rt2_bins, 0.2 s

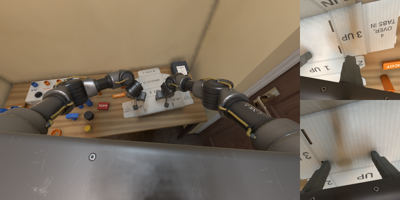R 571 -58 17, 24 8 -97, -30 95 0, 88. L 512 112 77, 23 0 -97, 15 99 3, 0. Base. Head 4 62. Camera 109 5 834, 47 3 -88, 7 -100 0

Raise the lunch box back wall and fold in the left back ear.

0 128 128 128 128 128 128 51 140 144 122 125 132 156 255 128 128 128 128 128
